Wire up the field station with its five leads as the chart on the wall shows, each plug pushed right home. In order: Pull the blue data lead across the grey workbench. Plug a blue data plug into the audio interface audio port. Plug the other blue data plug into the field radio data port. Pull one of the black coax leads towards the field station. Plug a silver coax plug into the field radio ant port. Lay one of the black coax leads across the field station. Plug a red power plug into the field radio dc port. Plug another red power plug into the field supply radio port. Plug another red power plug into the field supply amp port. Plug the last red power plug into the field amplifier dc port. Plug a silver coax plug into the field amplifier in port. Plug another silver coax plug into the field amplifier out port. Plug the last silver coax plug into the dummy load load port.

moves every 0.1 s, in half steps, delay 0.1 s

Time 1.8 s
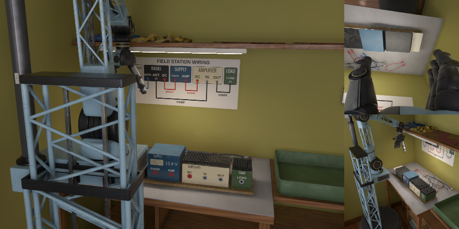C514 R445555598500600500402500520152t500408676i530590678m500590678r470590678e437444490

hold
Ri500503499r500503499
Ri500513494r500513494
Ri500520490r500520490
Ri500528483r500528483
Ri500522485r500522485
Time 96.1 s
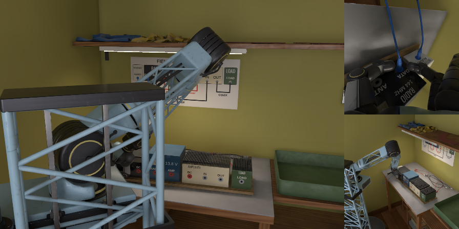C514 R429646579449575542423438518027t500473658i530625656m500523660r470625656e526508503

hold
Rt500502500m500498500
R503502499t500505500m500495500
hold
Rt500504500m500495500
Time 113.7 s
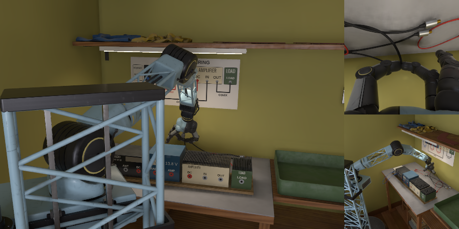C514 R518639665498587550404484523000t500488658i530595676m500507659r470596676e503521533

R525426488517502492500
R527420484519502493500m500466472
R527418484519502493500
R528416483520502492500
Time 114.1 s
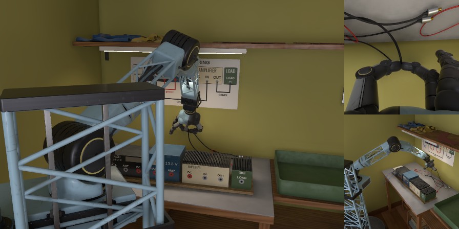C514 R525620663504578562404486523000t500488658i530595676m500507659r470595676e504505523

R524416482522502493500
R522418481522502493500
R524418478520502492500
R521418478522502493500
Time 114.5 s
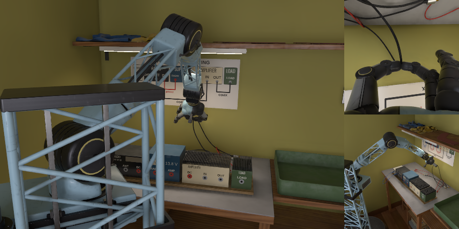C514 R530602659510567573403489523000t500488658i530595676m500507659r470595676e505493512

R519418474522502493500
R518418473522502493500
R510416473519502493500
R507416471519502493500
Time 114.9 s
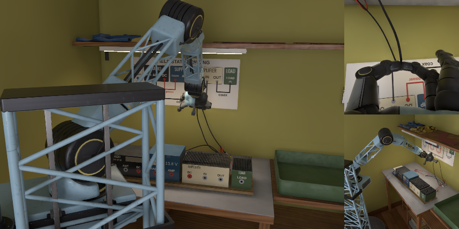C514 R534586654514556582403491523000t500488658i530595676m500507659r470595676e504485504

R502416468516502494500
R496418466516502494500
R490418465513500494500e479458448
R487422465512500493500e479460448
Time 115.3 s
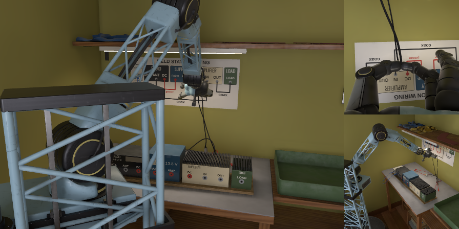C514 R533566646518544588403493523000t500488658i530595676m500507659r470595676e499472490

R489430469510500495500
R488444475508500495500
R492462480504500498500
R496474488504500498500
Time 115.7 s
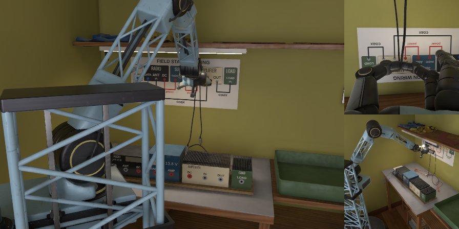C514 R531553640519538590403495523000t500488658i530595676m500507659r470595676e494466482

R499488494503500499500
hold
R500500500
hold
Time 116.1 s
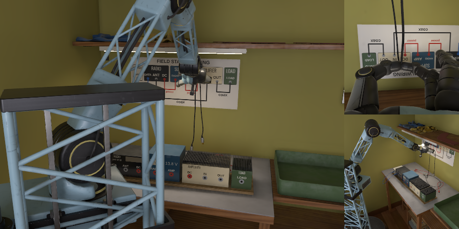C514 R531551640519537591403495523000t500488658i530595676m500507659r470595676e494465481

hold
hold
hold
hold
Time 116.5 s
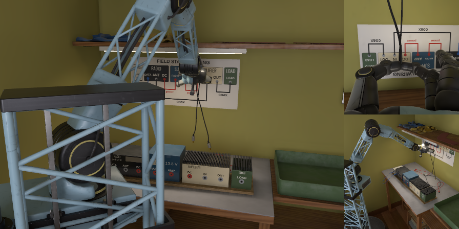C514 R531551640519537591403495523000t500488658i530595676m500507659r470595676e494465481

Rt500524482
hold
hold
hold
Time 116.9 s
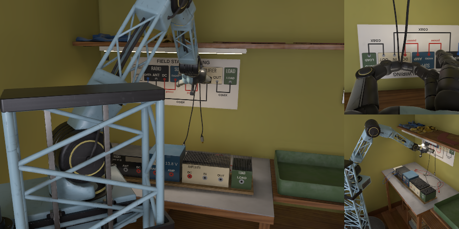C514 R531551640519537591403495523000t500488658i530595676m500507659r470595676e494465481

hold
hold
hold
hold
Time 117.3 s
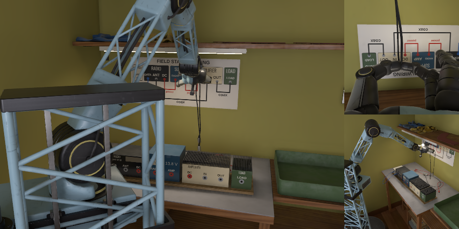C514 R531551640519537591403495523000t500488658i530595676m500507659r470595676e494465481

hold
hold
hold
hold
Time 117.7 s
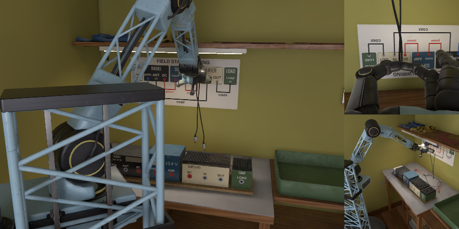C514 R531551640519537591403495523000t500488658i530595676m500507659r470595676e494465481

hold
hold
hold
hold
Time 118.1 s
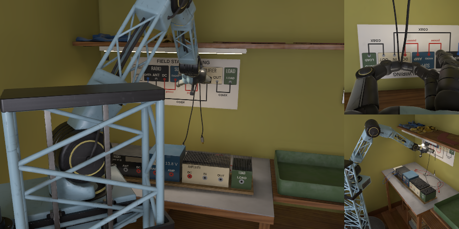C514 R531551640519537591403495523000t500488658i530595676m500507659r470595676e494465481

hold
hold
hold
hold
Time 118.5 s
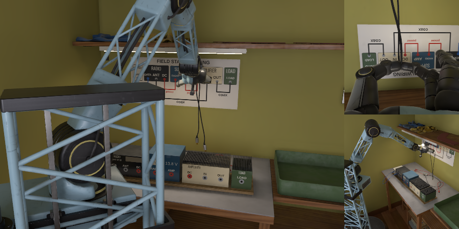C514 R531551640519537591403495523000t500488658i530595676m500507659r470595676e494465481

hold
hold
hold
hold
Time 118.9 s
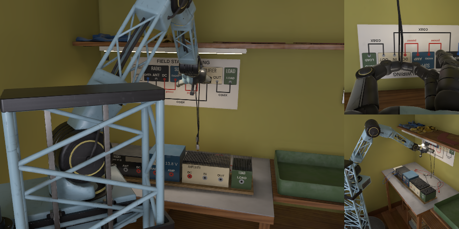C514 R531551640519537591403495523000t500488658i530595676m500507659r470595676e494465481

hold
hold
hold
hold
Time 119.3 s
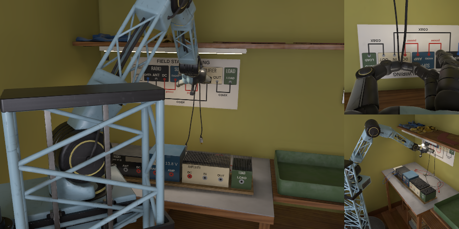C514 R531551640519537591403495523000t500488658i530595676m500507659r470595676e494465481

hold
hold
hold
hold
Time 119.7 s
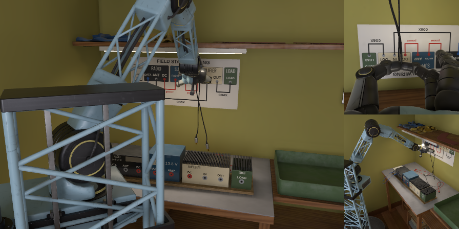C514 R531551640519537591403495523000t500488658i530595676m500507659r470595676e494465481

hold
hold
hold
hold
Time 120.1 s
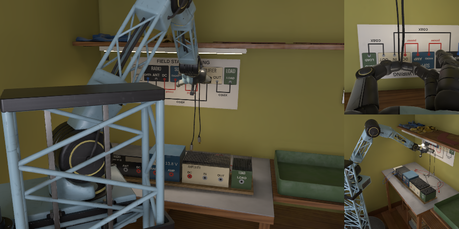C514 R531551640519537591403495523000t500488658i530595676m500507659r470595676e494465481

hold
hold
hold
hold
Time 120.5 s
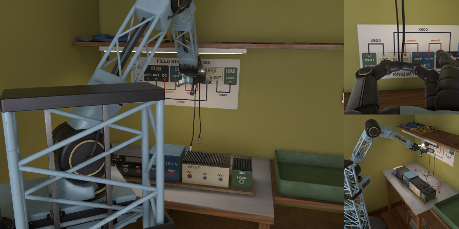C514 R531551640519537591403495523000t500488658i530595676m500507659r470595676e494465481

R489500502
R475500505
R455500511
R440500516
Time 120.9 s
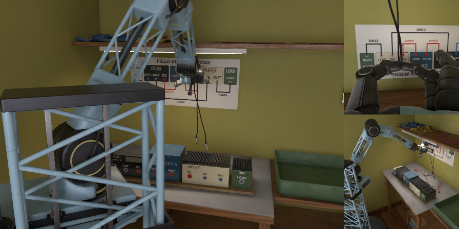C514 R527552640519537591403495523000t500488658i530595676m500507659r470595676e492464482

R426500518
R418500520
R416502522
R418502523e443492525
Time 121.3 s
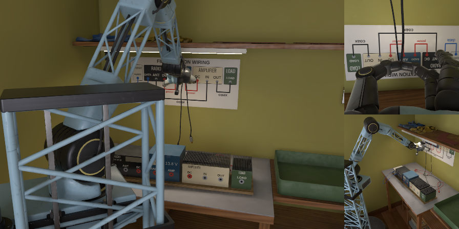C514 R511552645519537591403494523000t500488658i530595676m500507659r470595676e481462487

R418502520e445494522
R418502520e443494522
R415502521e443496522
R416502522
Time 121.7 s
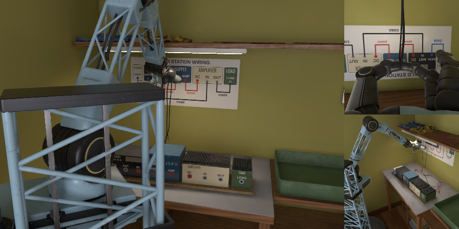C514 R493552650519537591403495523000t500488658i530595676m500507659r470595676e469460492

R418500520
R418500520
R418502520
R419502521
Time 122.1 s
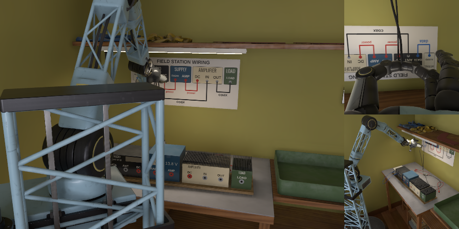C514 R473553655519537591403495523000t500488658i530595676m500507659r470595676e454460498

R418500520
R418502520e453506517
R418502520
R419502521
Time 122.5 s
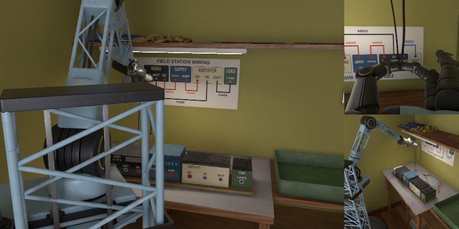C514 R457553659520537591403495523000t500488658i530595676m500507659r470595676e445461501

R416502522
R420502520499500502500
R434504517
R447508511498500499500
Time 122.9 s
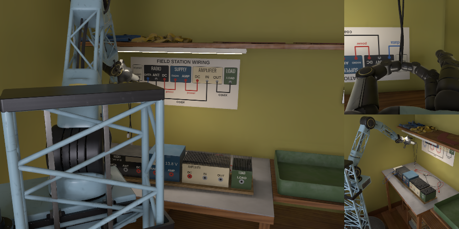C514 R440554664519537591403494523000t500488658i530595676m500507659r470595676e434463505

R455516511497500501500e476512515
R461524508494500501500
R474534507494500501500
R482536505494498501500
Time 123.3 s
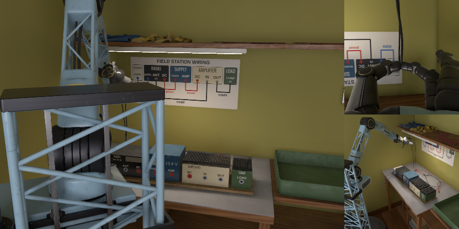C514 R431558667519540590403495523000t500488658i530595676m500507659r470595676e428466508

R494538501492500502500
R502540497492500502500
R505542496492498502500
R512542496491498503500
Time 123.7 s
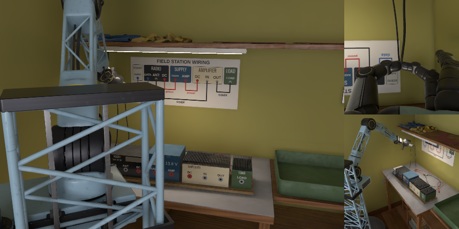C514 R430567667518545587403495523000t500488658i530595676m500507659r470595676e425469512

R525546490488500504500e513508513
R536552485485500505500
R557554478481498507500
R579554470478498507500
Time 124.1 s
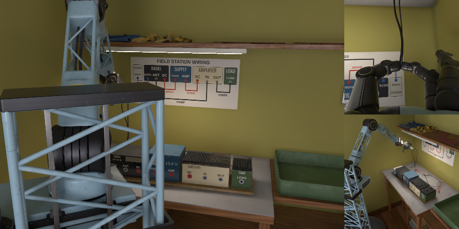C514 R438579663516556581403494523000t500488658i530595676m500507659r470595676e429471515

R590552465477498506500
R590552465476498508500
R586556468476498508500
R588558467476498508500
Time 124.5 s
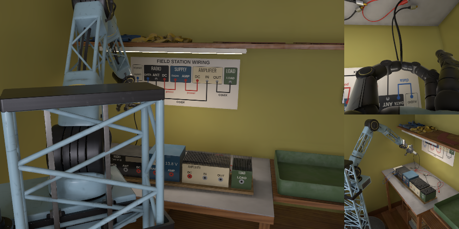C514 R454590657512568572403492523000t500488658i530595676m500507660r470595676e433471516

R583562468473498509500e494528532
R576566471470498509500
R570568474468496508500
R574572474468496508500
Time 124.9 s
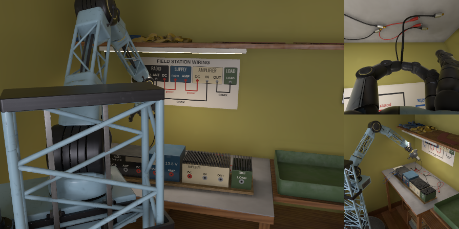C514 R473606648505584555403491523000t500489658i530595676m500507660r470595676e435479524

R574572474468498508500
R570572474468498508500e520564556
R570574474468496508500m500466471e527570558
R569576476468496508500
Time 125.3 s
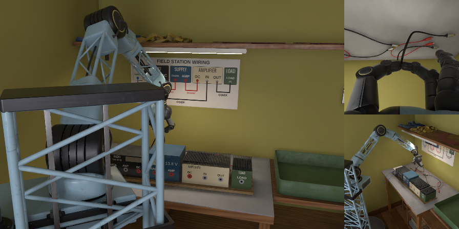C514 R487620643499593537403490523000t500489658i530595676m500507660r470595676e439488533

R565578478473498509500
R556578480476498508500
R547568483480498508500
R537556488485498509500
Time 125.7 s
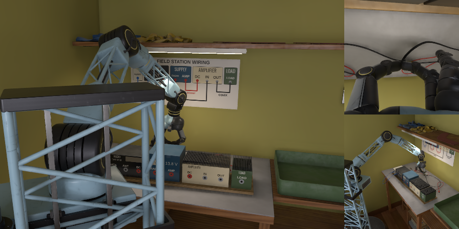C514 R500637637492598517403488523000t500489658i530595676m500507660r470595676e449505544

R523538494490498505500
R512524496
R504510498497500501500
R501502498
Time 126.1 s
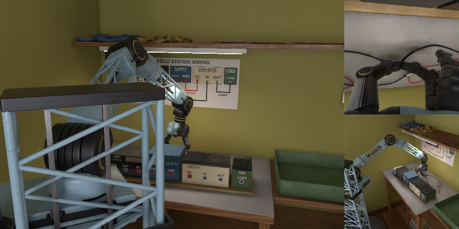C514 R504645636489599510404487523000t500489658i530595676m500507660r470595676e455514549

hold
hold
hold
R500518500494498506500t500523483m500466472
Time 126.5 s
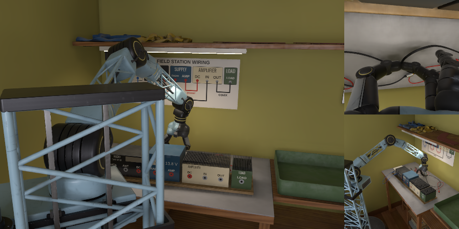C514 R504645636488599510404486523000t500489658i530595676m500507660r470595676e456515549

R500534500489498510500t500515488i500508496m500476481r500508496e521550519
R503530499492498509500t500499496i500520489m500498494r500520489e515540514
Rt500486501i500522487m500515500r500520488e506516506
R499496497500500500500t500484500i500520487m500518501r500516489
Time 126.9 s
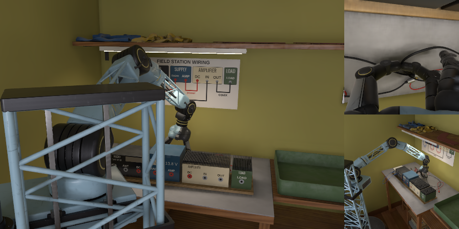C514 R505650636483598504404483523000t500487657i530607670m500508659r470607670e458522551

Rt500484501i500513489m500519501r500514489
Rt500493500i500508493m500509501
R500496500t500498500m500502500
R500480500t500501500m500498500
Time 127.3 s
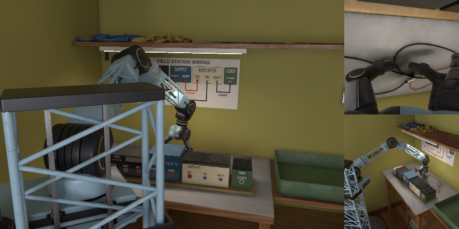C514 R504649635483599504404483523031t500472658i530623658m500527660r470624658e458522552

R500464500m500498500
R500454500
R500456500
R500474500
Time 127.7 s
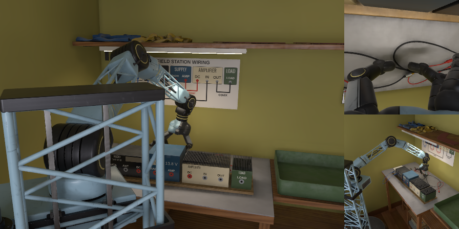C514 R504641635483599504404483523028t500473658i530624657m500525660r470624657e458517549

hold
hold
hold
R490498505501494498500
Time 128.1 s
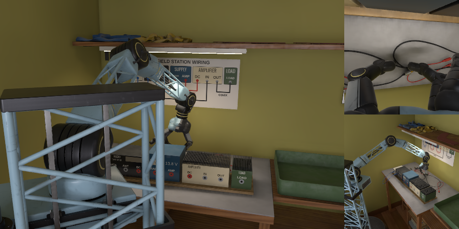C514 R504640635483599504404483523028t500473658i530624657m500525660r470624657e458516549

R478496512504486498500
R456494524507472497500
R439492532508460495500
R427492538510452495500
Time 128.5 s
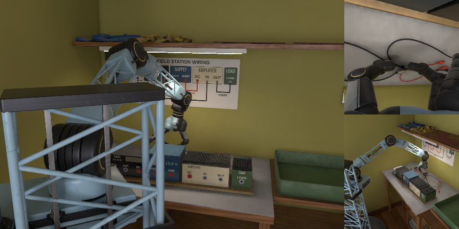C514 R498639639484599505402484507028t500473658i530624657m500525660r470624657e456516549

R422492542512450496500e471502505
R421492544511448498500e472506506
R419492543513448499500e480506506
R421490544514448500500
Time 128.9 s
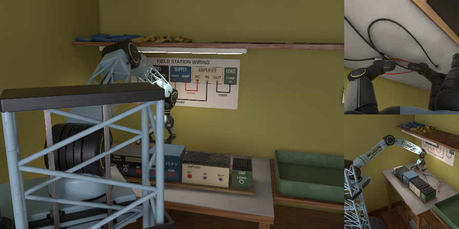C514 R481637649485599507406488468028t500473658i530624657m500525660r470624657e450516550

R421490544513448502500
R421490544512448503500
R421492544512448503500
R423494545513448506500
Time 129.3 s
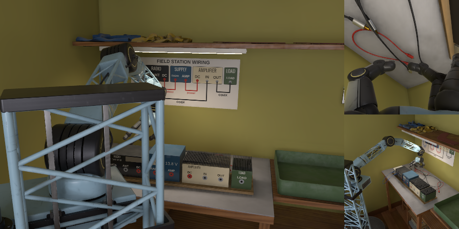C514 R464635659481598509427491432028t500473658i530624657m500525660r470625657e447519552

R424502543512450508500
R435518537510458507500
R444532530507468504500e512556518
R451540528506474506500e532564516
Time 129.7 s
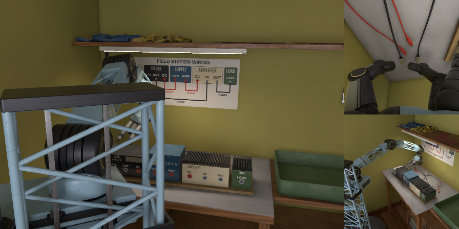C514 R448637668474596507455495411028t500473658i530624657m500525660r470625657e447529555

R460548524506480506500e537568517
R467554521504484505500e527574513
R474544514503490502500e518558512
R485530509502494501500e508538505
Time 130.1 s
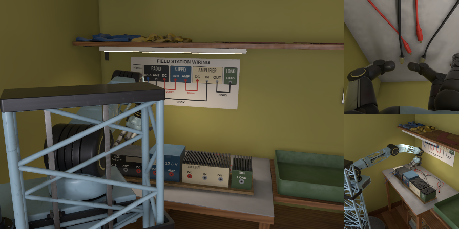C514 R439648673470595505470496405028t500473658i530624657m500525660r470625657e453544559

R495512504502498501500
hold
hold
hold
